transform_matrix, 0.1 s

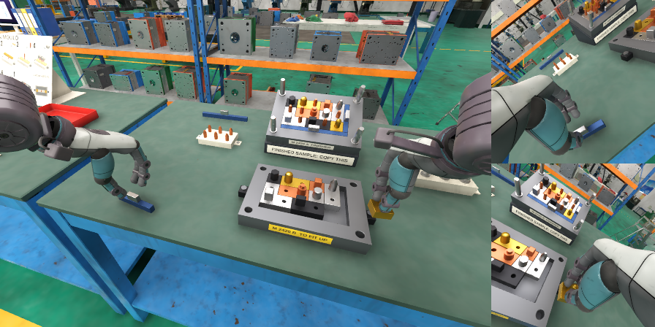R 630 -150 103, 0 0 -100, 100 -9 0, 2, tips 22 44 153, 34 68 155, 8 66 155. L 552 393 66, 0 0 -100, -99 16 0, 27, tips 21 -34 153, 34 -82 155, 9 -82 154. Base. Camera 261 25 423, 76 23 -61, 29 -96 0
right matrix: 0.085 0.996 0.001 0.630 0.996 -0.085 0.003 -0.150 0.003 0.000 -1.000 0.103; gripper: 0.002; thumb: 0.022 0.044 0.153; index: 0.034 0.068 0.155; middle: 0.008 0.066 0.155
left matrix: -0.156 -0.988 -0.003 0.552 -0.988 0.156 -0.002 0.393 0.002 0.003 -1.000 0.066; gripper: 0.027; thumb: 0.021 -0.034 0.153; index: 0.034 -0.082 0.155; middle: 0.009 -0.082 0.154
base: 0.000 0.000 0.000

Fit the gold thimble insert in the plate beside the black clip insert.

right matrix: 0.189 0.982 0.001 0.629 0.982 -0.189 0.003 -0.099 0.003 0.000 -1.000 0.102; gripper: 0.000; thumb: 0.022 0.060 0.148; index: 0.032 0.060 0.152; middle: 0.008 0.058 0.151
left matrix: -0.156 -0.988 -0.001 0.552 -0.988 0.156 -0.004 0.393 0.004 0.000 -1.000 0.067; gripper: 0.028
